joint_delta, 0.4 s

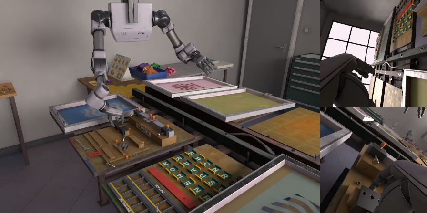R joints 34 5 47 47 -94 -104, 510 -189 37, -4 13 -99, -17 98 14, 24, tips 15 19 124, 23 72 126, 5 44 73, -11 40 65, -27 38 58. L joints -24 35 132 -11 -51 4, 427 413 282, 42 53 -74, -90 36 -26, 96, tips 15 12 123, 26 -105 124, 5 -106 125, -16 -106 122, -40 -102 103. Torso joints 707. Base. Camera 1857 -328 668, -89 26 -36, 28 96 0

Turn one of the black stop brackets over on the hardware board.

R488503546505476525483t501510498i499492498m500500496r500500496l500500497 L499502500500500502500 B500500500
